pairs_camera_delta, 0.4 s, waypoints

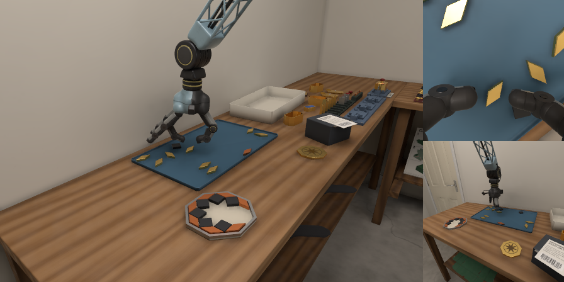R -69 1 968, -6 91 40, -100 -5 -2, 35, tips 0 -31 158, 30 125 157, 0 28 160, -30 125 156. Camera 445, -2 -91 -41

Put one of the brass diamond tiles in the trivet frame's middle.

position x=-7 y=+1 z=+30 rotation rx=+0.6 ry=+3.5 rz=+1.5 grip=+1 thumb thumb_x=+0 thumb_y=+0 thumb_z=+0 index index_x=+0 index_y=+1 index_z=+0 middle middle_x=+0 middle_y=+0 middle_z=+0 ring ring_x=+0 ring_y=+0 ring_z=+0
